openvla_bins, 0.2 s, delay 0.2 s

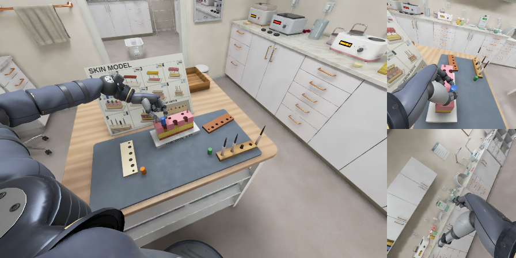R 567 12 38, 59 -59 55, 80 50 -32, 96, tips 15 -12 123, 21 106 124, 4 106 125, -13 107 122, -28 104 102. L -130 -47 612, 50 85 15, -72 51 -48, 6, tips 15 -33 124, 16 -63 125, 7 -45 63, -10 -42 56, -22 -41 51. Base. Head 25 47. Camera 559, 0 -69 -73

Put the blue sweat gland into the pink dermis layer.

128 128 128 128 128 128 255 128 128 128 128 128 128 128 128 128 128 128 128 128 128 128 128 130 130 130 128 128 0 128 128 128 128 128 128 128 128 128 128 128 128 128 128 128 128 128 128 128 128
